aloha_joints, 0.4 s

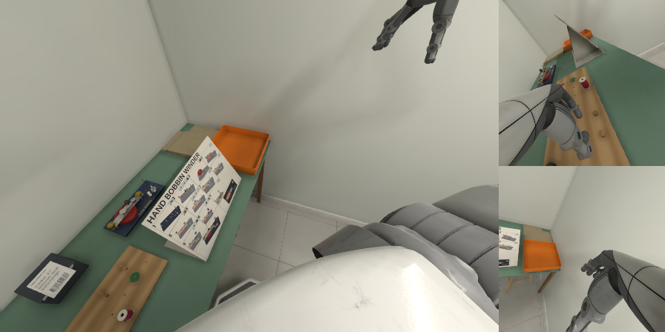R joints -28 92 75 112 101 -98 20, 383 -583 616, 0 0 -100, 100 0 0, 104, tips 9 -10 133, 25 112 135, 7 113 135, -11 113 131. L joints -61 86 -12 128 46 1 -1, 181 453 62, -6 -8 -99, -81 59 0, 15, tips 16 -28 122, 18 -73 123, 7 -47 80, -10 -43 71. Torso joints 840. Base. Camera 121 -35 736, 59 -29 -75, -45 -90 0
[-1.072, 1.494, -0.214, 2.229, 0.800, 0.018, -0.017, 0.15, 0.016, -0.028, 0.122, 0.018, -0.073, 0.123, 0.007, -0.047, 0.080, -0.010, -0.043, 0.071, -0.484, 1.598, 1.303, 1.960, 1.759, -1.706, 0.348, 1.00, 0.009, -0.010, 0.133, 0.025, 0.112, 0.135, 0.007, 0.113, 0.135, -0.011, 0.113, 0.131, 0.840, 0.000, 0.000, 0.000]

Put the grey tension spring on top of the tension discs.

[-1.117, 1.638, -0.405, 2.125, 0.857, 0.312, -0.163, 0.15, 0.016, -0.028, 0.122, 0.017, -0.073, 0.123, 0.007, -0.047, 0.080, -0.011, -0.043, 0.070, -0.483, 1.598, 1.304, 1.959, 1.760, -1.707, 0.348, 1.00, 0.009, -0.010, 0.133, 0.025, 0.112, 0.135, 0.007, 0.113, 0.135, -0.011, 0.113, 0.131, 0.840, 0.000, 0.000, 0.000]
